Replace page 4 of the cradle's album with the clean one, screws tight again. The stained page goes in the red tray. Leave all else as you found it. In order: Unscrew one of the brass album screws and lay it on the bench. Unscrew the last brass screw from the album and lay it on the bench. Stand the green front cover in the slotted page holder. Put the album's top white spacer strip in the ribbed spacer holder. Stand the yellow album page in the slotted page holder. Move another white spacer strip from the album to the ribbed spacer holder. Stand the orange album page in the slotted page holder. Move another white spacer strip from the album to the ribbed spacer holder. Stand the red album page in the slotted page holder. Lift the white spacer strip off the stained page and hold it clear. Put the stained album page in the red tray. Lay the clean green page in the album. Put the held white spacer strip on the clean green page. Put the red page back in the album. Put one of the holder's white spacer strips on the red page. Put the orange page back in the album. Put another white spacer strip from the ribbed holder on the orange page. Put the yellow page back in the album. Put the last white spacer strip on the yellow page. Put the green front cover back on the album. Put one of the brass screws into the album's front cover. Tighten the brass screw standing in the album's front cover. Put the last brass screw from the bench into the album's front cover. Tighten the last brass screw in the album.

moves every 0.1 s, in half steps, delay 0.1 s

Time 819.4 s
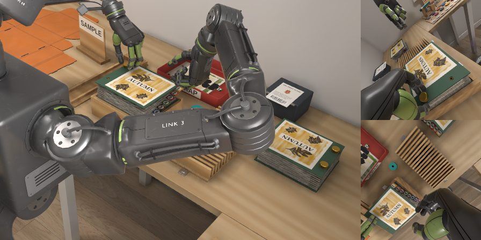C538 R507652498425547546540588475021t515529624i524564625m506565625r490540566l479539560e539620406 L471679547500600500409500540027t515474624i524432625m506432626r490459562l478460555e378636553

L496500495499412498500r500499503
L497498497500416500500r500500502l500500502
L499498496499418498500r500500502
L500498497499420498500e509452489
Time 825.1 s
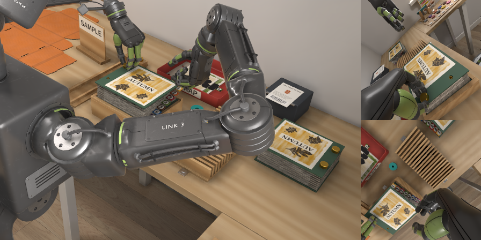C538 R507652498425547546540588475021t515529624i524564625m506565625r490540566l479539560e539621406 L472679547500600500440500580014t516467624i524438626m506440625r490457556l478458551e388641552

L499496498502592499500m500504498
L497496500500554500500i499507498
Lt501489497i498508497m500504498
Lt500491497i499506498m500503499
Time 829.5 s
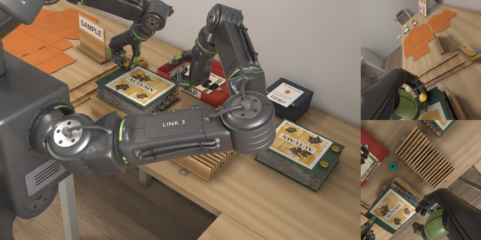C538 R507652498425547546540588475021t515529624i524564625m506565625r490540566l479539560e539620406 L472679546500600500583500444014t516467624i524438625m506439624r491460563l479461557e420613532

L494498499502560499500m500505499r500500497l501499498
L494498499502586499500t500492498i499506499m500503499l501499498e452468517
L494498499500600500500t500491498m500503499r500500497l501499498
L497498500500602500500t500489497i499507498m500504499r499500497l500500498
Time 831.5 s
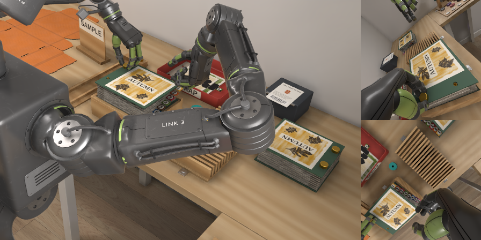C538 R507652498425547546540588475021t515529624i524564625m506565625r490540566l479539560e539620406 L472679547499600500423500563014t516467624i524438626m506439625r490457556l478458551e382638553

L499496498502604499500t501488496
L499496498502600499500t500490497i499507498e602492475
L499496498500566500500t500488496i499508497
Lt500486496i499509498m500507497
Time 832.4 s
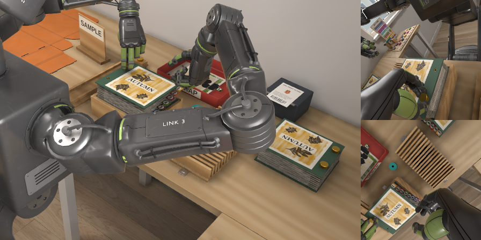C538 R507652498425547546540588475021t515529624i524564625m506565625r490540566l479539560e539619406 L472679547500600500479500598014t515467624i524439625m506439624r490457556l478458551e401638548

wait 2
L496496501500498500500t501492498i499505499m500504499
L496496501500494500500t500497499i500502499m500502499
L496496501500480500500t500501500i500499500m500499500
L496496501500462500500t500503500i500497500m500497500
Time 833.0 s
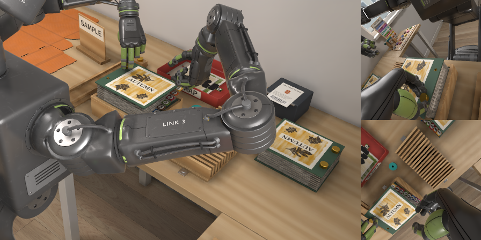C538 R507652498425547546540588475021t515529624i524564625m506565625r490540566l479539560e539619406 L472679547499600500475500597014t515468624i525439625m506439625r490457556l478458551e399639549

L496498501502434499500t500505500i500495500m500495500e429496518
L496498501502410499500t500506500i499494500m500495500r500500503l500500502
L496498498499398498500i499496500m500497500r500502506l501502505
L496498495499396498500r501504505l501503505e416472505
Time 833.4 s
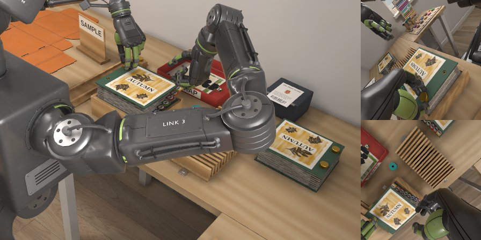C538 R507652498425547546540588475021t515529624i524564625m506565625r490540566l479539560e539619406 L471679547499600501429499571026t515473624i524433625m506433625r490457558l478458552e382637553

L496498495499406498500r500502505l501502505e436454499
L497498497499414498500r500499503l500500503
L499498496499420498500r500499503l500500502
L499498496499420498500r500500502l500500502
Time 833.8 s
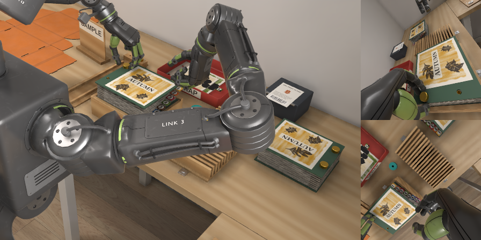C538 R507652498425547546540588475021t515529624i524564625m506565625r490540566l479539560e539620406 L471679547500600500401500511028t515474624i524432626m506432625r490459564l479460558e371628552

L499498498499420498500e507448489
L499498498500418500500r500501501
L500498497500414500500e542456488
L500498497500408500500
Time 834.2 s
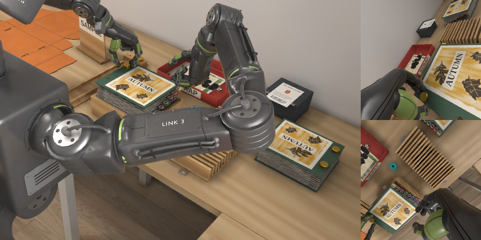C538 R507652498425547546540588475021t515529624i524564625m506565625r490540566l479539560e539619406 L471679547500600500412500453028t515474624i524432626m506432625r490460565l478460559e376618550

L500498500500402500500
L500498500499396498500e589474478
L500498497499394498500
L500498497498396501500
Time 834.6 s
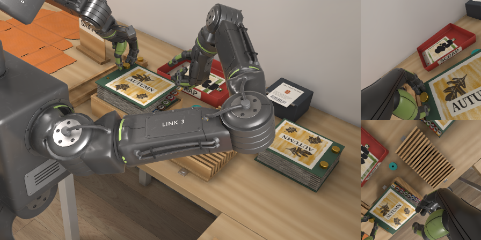C538 R507652498425547546540588475021t515529624i524564625m506565625r490540566l479539560e539620406 L471679547501600500465501406028t515474624i524432626m506432625r490460566l479460559e392613545

L500498497498396501500e595500467
L499498498498394501500
L497498497498396501500
L497500497498398501500e573508462
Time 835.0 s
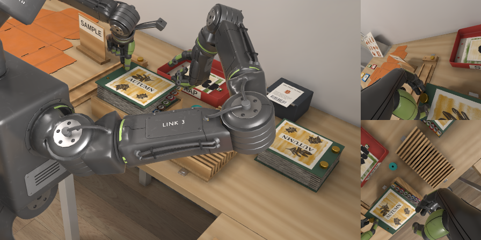C538 R507652498425547546540588475021t515529624i524564625m506565625r490540566l479539560e539619406 L472679547500600500540500408028t515474624i524432626m506432625r490460566l479460559e410615539

L497500500498396501500e570492452
L500496500500416500500
L499496498500456500500
hold
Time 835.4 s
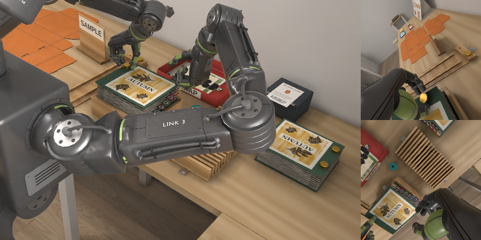C538 R507652498425547546540588475021t515529624i524564625m506565625r490540566l479539560e539619406 L472679546499600500588501453028t515474624i524432626m506432625r490460566l479460559e421615532

hold
hold
Lt500496500i500505500m500504500
L497498500500502500500
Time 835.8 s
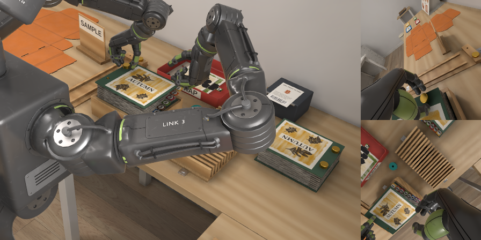C538 R507652498425547546540588475021t515529624i524564625m506565625r490540566l479539560e539619406 L472679546499600500588501453026t515474624i524432626m506433625r490460566l479460559e421615533

L497498500500504500500t500496500i500506500m500504500
L497498500502504499500t500496500i500505500m500504500
L497498500502504499500e500492497
L497498500500506500500t500499500i500501499
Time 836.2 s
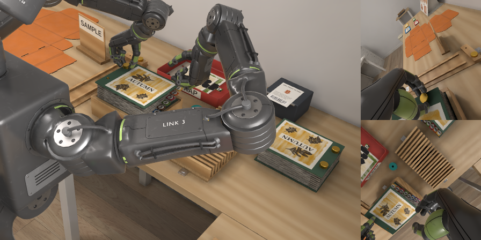C538 R507652498425547546540588475021t515529624i524564625m506565625r490540566l479539560e539619406 L472679546500600500587501451017t515470624i524438626m506438625r490460566l479460559e420614533

L497498500500520500500t501496499i499503499
L497498500499536498500t501490497i499506498m500503498r500500497l500500498
L497498500499564498500t501485495i499509497m500505497l501500497
L496498501500590500500r500500497e450470518
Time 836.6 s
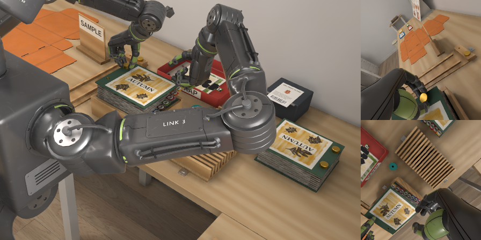C538 R507652498425547546540588475021t515529624i524564625m506565625r490540566l479539560e539619406 L472679546500600500570500429014t516468624i524439625m506440624r490460564l479460558e416611534

L494498499502602499500m500506498r500500497l501499498
L494498499502602499500i498508498r500500497l500500498
L494498499500602500500l500500498e421488530
L497498500500604500500r500500497l500500498
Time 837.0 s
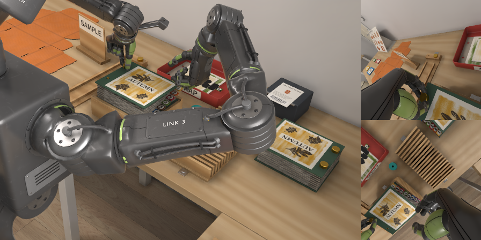C538 R507652498425547546540588475021t515529624i524564625m506565625r490540566l479539560e539619406 L472679546500600500512500401013t516468624i524439625m506440624r490460561l479460555e401607540

L496498501500604500500
L494498499499602498500r500499497l500499498e405518530
L494498499499600498500
L494498499500598500500e424526519
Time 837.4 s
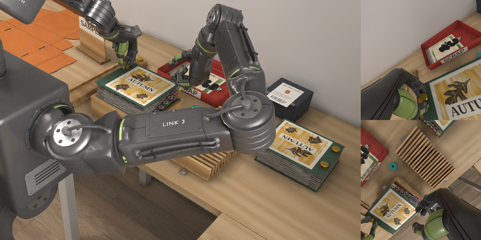C538 R507652498425547546540588475021t515529624i524564625m506565625r490540566l479539560e539619406 L471679546500600500433500426013t516467623i524439626m506439625r490459557l478459553e382610546

L496498501500590500500r500499499l500499498e442520512
L496498501499580498500
L496498501499574498500
L498496501499570498500t500488497i498510497r499499499e483554517
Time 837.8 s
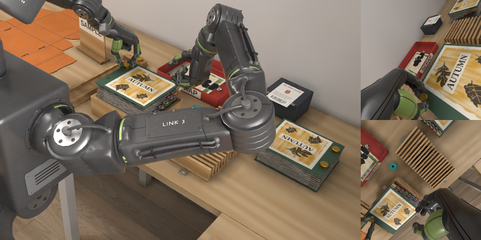C538 R507652498425547546540588475021t515529624i524564625m506565625r490540566l479539560e539619406 L471679547500600501404500473013t516467623i524439626m506439625r490459557l478458551e372616549

L498496501499570498500e497578521
L497496503499574498500e510596521
L497498503500584500500e533590514
L497498503500594500500t500489496r500499500
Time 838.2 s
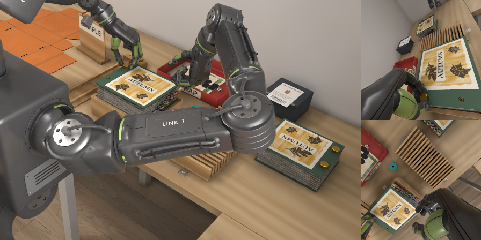C538 R507652498425547546540588475021t515529624i524564625m506565625r490540566l479539560e539619406 L471679547500600500403500526013t515467624i524439626m506439625r490458556l478458551e374633553

L497498503500602500500t500491497i498509497m500506498
L498498501500604500500m500505498
L498498501501604502500t500492498e605502480
L498496501501594502500t500491497e599484472
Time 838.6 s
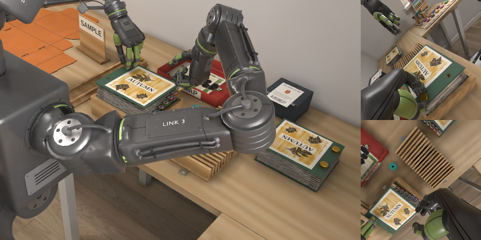C538 R507652498425547546540588475021t515529624i524564625m506565625r490540566l479539560e539620406 L472679547500600499447501585013t515467624i524439626m506439625r490457556l478458551e393639551

L497496500500558500500m500506497
hold
Lt500489497
L496496501503500500500t500488496
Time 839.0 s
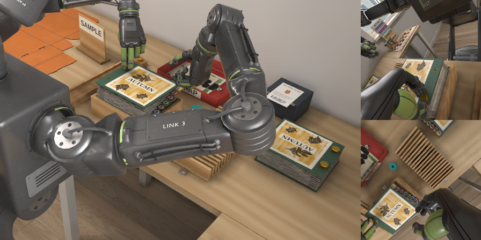C538 R507652498425547546540588475021t515529624i524564625m506565625r490540566l479539560e539620406 L472679547500600499479501598014t515467624i524439626m506439625r490457556l478458551e400637548

Li499509497
Lt501488496m499507497
Lt501491498i499506498m500505498
L497496500500496500500t500498499i499502499m500501499
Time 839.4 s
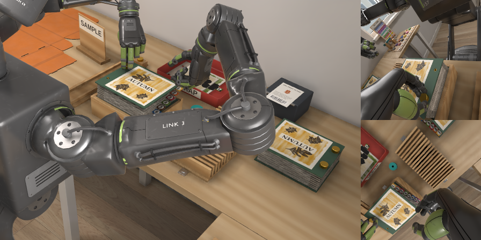C538 R507652498425547546540588475021t515529624i524564625m506565625r490540566l479539560e539620406 L472679547500600500479500598013t514467624i524440626m506439625r490457556l478458551e400637548

L497498500500492500500t500502500i499498500m501499500
L496498501500478500500t500504500i499496500m500496500
L496498501500460500500t500505500i500493500m500495500
L496498501500432500500i500493499m500494500r500501502l500501501
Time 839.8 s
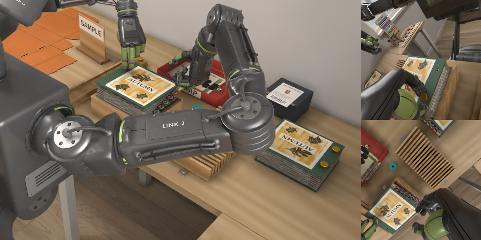C538 R507652498425547546540588475021t515529624i524564625m506565625r490540566l479539560e539620406 L472679547500600500458500591023t514472624i524434626m506434625r490457556l478458551e395638550

L497498500500408500500t501503500i500496499m500496500r500502506l501502505e410490518
L496498498500398500500i500499500m500499501r500501504l500502504
L496498495499398498500r500501503l501501506
L496498495500406497500i500501500m500501500r500502504e435454497
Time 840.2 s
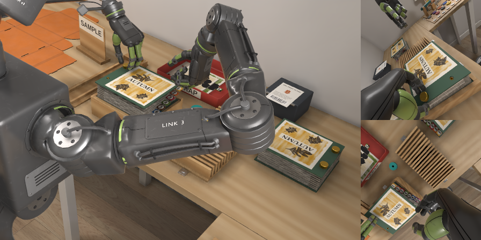C538 R507652498425547546540588475021t515529624i524564625m506565625r490540566l479539560e539620406 L471679547500600500408500539027t515473624i524431625m506432626r490459561l478461556e377634553

L497498497499416498500t500501501i500501500l501501504
L497496497499420498500l500500502e477440488
L499498496499422498500r500500502l500500501
L500498497500422500500r500499501
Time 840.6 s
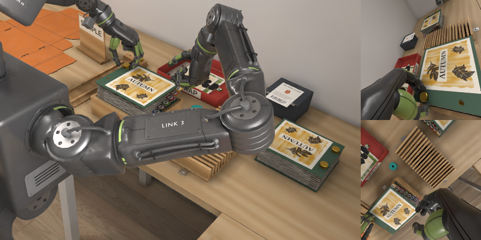C538 R507652498425547546540588475021t515529624i524564625m506565625r490540566l479539560e539620406 L471679547500600500401500488028t515474625i524432625m506433625r490461565l478461559e371622550

L500498497498420501500r500499501e527450485
L499498498500418500500r500499501
L499498498500414500500
L499498498500404500500e573468481
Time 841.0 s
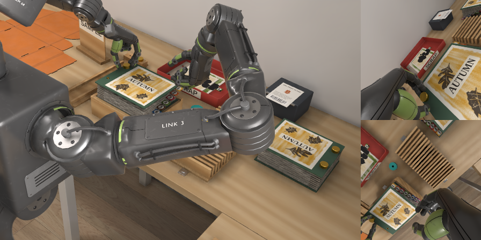C538 R507652498425547546540588475021t515529624i524564625m506565625r490540566l479539560e539620406 L471679547500600500425500434028t515474625i524432625m506433625r490460566l479461559e379614547

L502498499500398500500
L502498499500394500500e595476470
L500500497498394501500
L499498498498394501500
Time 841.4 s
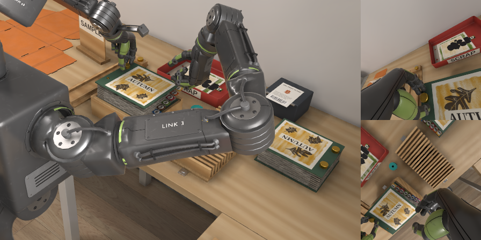C538 R507652498425547546540588475021t515529624i524564625m506565625r490540566l479539560e539620406 L472679547500600500491500400028t515474625i524432625m506433625r490460566l479461559e397609542

L497498497498396501500e587508467
L497498497500396500500
L499498498500396500500
L499500498498396501500e565528472
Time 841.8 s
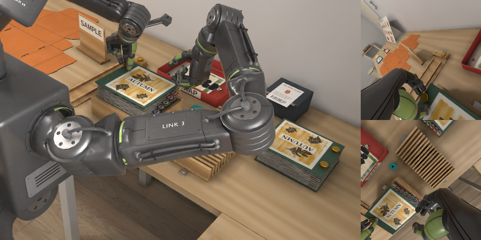C538 R507652498425547546540588475021t515529624i524564625m506565625r490540566l479539560e539620406 L472679546500600500570500429028t515474625i524432625m506433625r490460566l479461559e414612535

L497500500498414501500e552512469
L497498500500452500500
hold
hold
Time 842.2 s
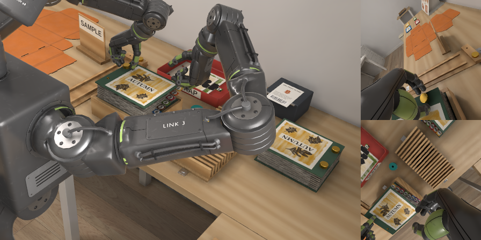C538 R507652498425547546540588475021t515529624i524564625m506565625r490540566l479539560e539620406 L472679546499600500589501454028t515474625i524432625m506433625r490460566l479461559e421614531

hold
Lt500494500i500505500m500505500
L500498500500504500500
Lt500494500i500505500m500505500
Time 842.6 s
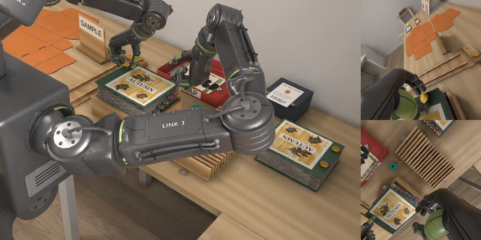C538 R507652498425547546540588475021t515529624i524564625m506565625r490540566l479539560e539620406 L472679546499600500588501453020t515471625i524436625m506436625r490460566l479461559e421614531

L497498500502504499500t500498499i500501500m500501500
Lt500494498i500502499m500502499r500500499
L496498498500506500500t501489496i499505498m500504498r500500497l500500497
L497498500500518500500t501484495i499507498m499506497l501500497
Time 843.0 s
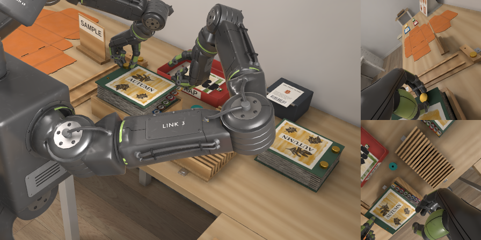C538 R507652498425547546540588475021t515529624i524564625m506565625r490540566l479539560e539620406 L472679546500600500586501449015t515467624i524438625m506439624r490460564l478461558e420613532

L496498501500536500500r500500497
L494498499500566500500r500500497l501499498e465472511
L494498499500590500500l501499498
L494498499500600500500r500500497l500500498
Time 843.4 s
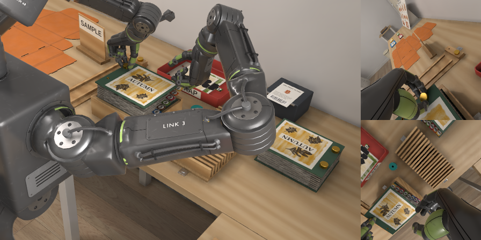C538 R507652498425547546540588475021t515529624i524564625m506565625r490540566l479539560e539620406 L472679546500600500548501412013t515467624i524438625m505440624r490460561l479460555e413609534

L496498501499604498500m501504499r500500497l500500498e427478528
L496498501499604498500
L496498501502604499500r500499497l500499498
L496498501502604499500e408510533
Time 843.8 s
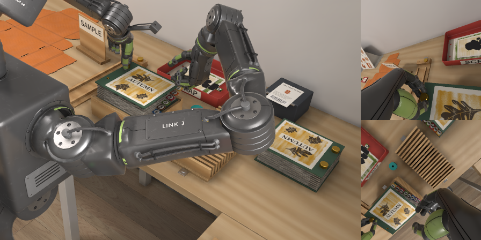C538 R507652498425547546540588475021t515529624i524564625m506565625r490540566l479539560e539620406 L471679546500600500475500403014t515467624i524438625m506439624r490459558l479459553e396606541

L497498500500604500500
L497498500500602500500t500487496i499507498r499499499l500499499e411526528
L497498500499598498500t500490497i499507498m500503499l500499499
L499498498499590498500t498493498i499506498m500502499r500499499
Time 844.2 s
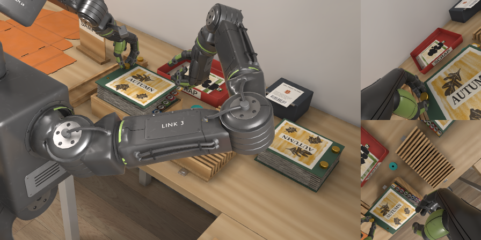C538 R507652498425547546540588475021t515529624i524564625m506565625r490540566l479539560e539620406 L471679547499600500416499445013t516466624i524437625m506440624r490458557l478458551e378611546

L499498498500582497500t498492498i498507498r500498499e459532513
L499498498502576499500t498490497i498508497
L499498498502574499500m500504499e484558518
L500498500500574500500t499492497i499507498m500503499e496588524
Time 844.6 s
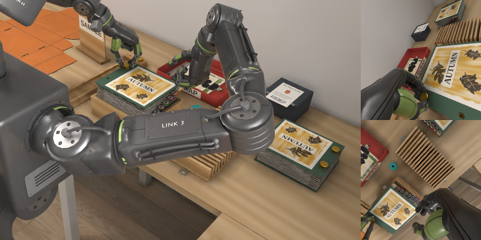C538 R507652498425547546540588475021t515529624i524564625m506565625r490540566l479539560e539620406 L471679546500600500400500491014t515466624i523438625m506439625r490457556l478458551e372620550

L497498503500578500500t499491497i500505499e512600521
L497500503502588499500t499490497e534592513
L498502501502598499500t499489496i499507498m500504498
L497502500501602502500t500493498
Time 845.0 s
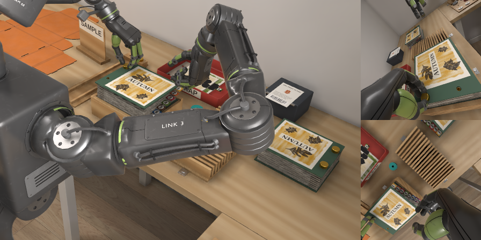C538 R507652498425547546540588475021t515529624i524564625m506565625r490540566l479539560e539621406 L472678547501600500419501559008t514462622i524438625m506440624r490457556l478458551e378638553

L499504498501604502500t499500500i499504499m500501500r500501501l501500501
L497506500501606502500t501502501i500501500r500501503l501501502e605502480
L497506500501592502500t501501501r500501503
L497506500501556502500t500499500i500501500m500501499
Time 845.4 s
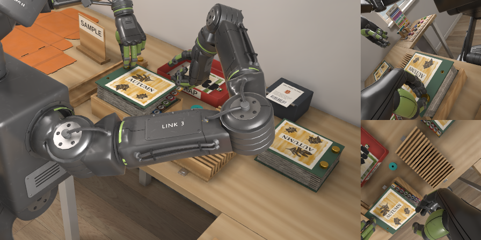C538 R507652498425547546540588475021t515529624i524564625m506565625r490540566l479539560e539620406 L472678547501600498475502597006t517461622i523440625m506440624r490458559l479459553e398639549

Lm500502499
Lt499498500i500502499
L496506501504500502500t499497499i500503499m500503499
Lt499496499
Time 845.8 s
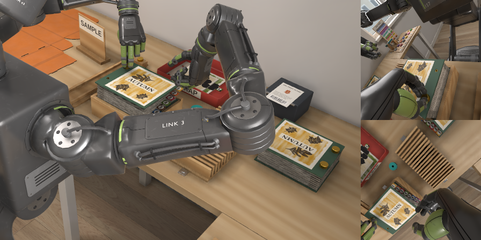C538 R507652498425547546540588475021t515529624i524564625m506565625r490540566l479539560e539620406 L472678547501600499479502598005t517460622i524441624m506440624r490458559l479459553e401639548

Lt499495499m500504499r500500499
hold
L497502500503498503500t499501500i500498500m500500499r500501502l501500501
L497500500503494503500t499509501i500493501m500496500r500501505l501501504
L497500500503490503500t498514502i500491502m500493501r500501504l500501503
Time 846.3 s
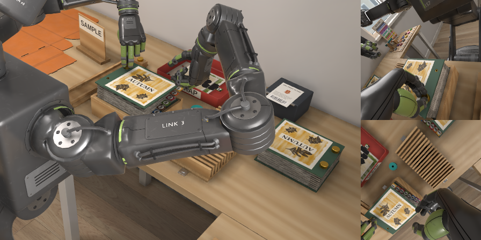C538 R507652498425547546540588475021t515529624i524564625m506565625r490540566l479539560e539620406 L472677547500600499476501597010t516463622i524438624m506438624r490459562l479460556e400639549

L496500501501484502500t498515502i500492501e480496504
L496500501501468502500t499510502r500500502l500500502
L494498499503450500500t500503500
L494498499502422499500r500500502l500500502e416494518
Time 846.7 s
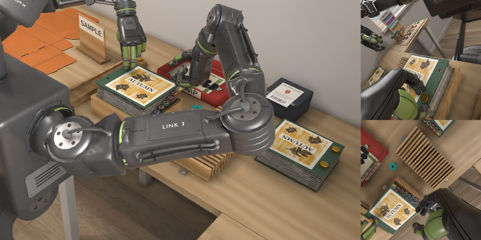C538 R507652498425547546540588475021t515529624i524564625m506565625r490540566l479539560e539620406 L472678547500600500449500586028t515475624i524432625m506433626r490459564l479460558e393639551

L494500499500402500500r500500502
L496500498499400498500l500501501
L497500497499404498500e430464501
L497500497499410498500
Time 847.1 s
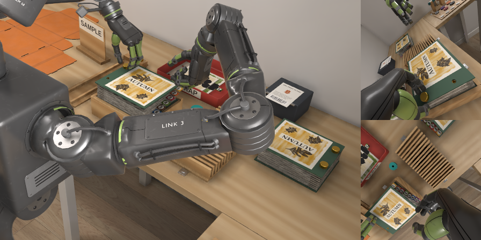C538 R507652498425547546540588475021t515529624i524564625m506565625r490540566l479539560e539620406 L471679547500600500408500538028t515474624i524432625m506433626r490459566l478461559e375634553

L500498497499418498500
L499500496499422498500e488456492
L499498498500422500500
L499500498500420500500e515478496
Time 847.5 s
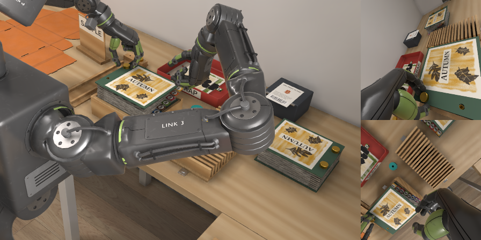C538 R507652498425547546540588475021t515529624i524564625m506565625r490540566l479539560e539620406 L471679547500600501404500473028t515474624i524432625m506433626r490459566l478461559e371624551

L499500498499432498500e520506502
L500498500499462498500
hold
hold
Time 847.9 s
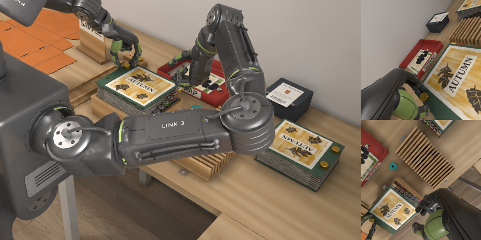C538 R507652498425547546540588475021t515529624i524564625m506565625r490540566l479539560e539620406 L471679547500600500413500451028t515474624i524432625m506433626r490459566l479461559e374625551

hold
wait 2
L497500497
hold
hold
